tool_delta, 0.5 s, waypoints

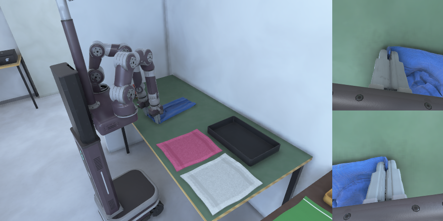R -121 833 1233, 4 100 8, -77 8 -63, 5. L -208 833 1347, 10 99 3, 77 -10 63, 5. Base. Camera 1629, -4 52 85, 100 7 0

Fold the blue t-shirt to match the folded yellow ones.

R500497489500500500499 L500503489500500500498 B500500500
